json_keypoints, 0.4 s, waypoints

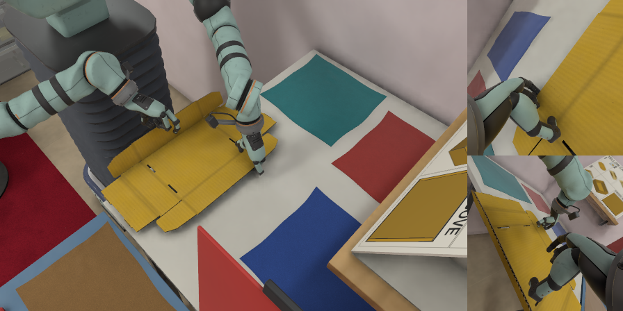R 377 -48 78, 16 5 -99, 92 36 17, 39, tips 13 4 96, 13 75 97, 5 37 62. L 557 62 14, -34 6 -94, -93 14 35, 27, tips 13 -12 90, 13 -66 92, 5 -37 62. Base. Camera 915 -333 780, -42 41 -81, 71 71 -1
{"right": {"points": [357.4, -54.0, 196.7, 349.6, -58.6, 73.4, 403.7, -37.2, 83.3], "thumb": [12.8, 4.1, 96.4], "index": [12.7, 74.8, 97.1], "middle": [5.3, 36.6, 62.3]}, "left": {"points": [597.7, 54.9, 126.6, 534.9, 65.3, 22.2, 578.5, 58.7, 5.9], "thumb": [13.2, -11.9, 90.3], "index": [13.1, -66.2, 91.7], "middle": [4.8, -36.7, 62.0]}, "base": [0.0, 0.0, 0.000]}

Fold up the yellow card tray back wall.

{"right": {"points": [386.5, -60.6, 203.9, 367.7, -73.1, 81.0, 424.9, -33.6, 88.1], "thumb": [12.8, -4.1, 104.1], "index": [12.4, 83.5, 104.6], "middle": [5.3, 36.7, 62.3]}, "left": {"points": [597.7, 55.0, 126.7, 535.0, 65.3, 22.3, 578.4, 58.7, 6.1], "thumb": [13.1, -11.9, 90.2], "index": [12.2, -66.3, 90.9], "middle": [5.2, -36.4, 62.8]}}
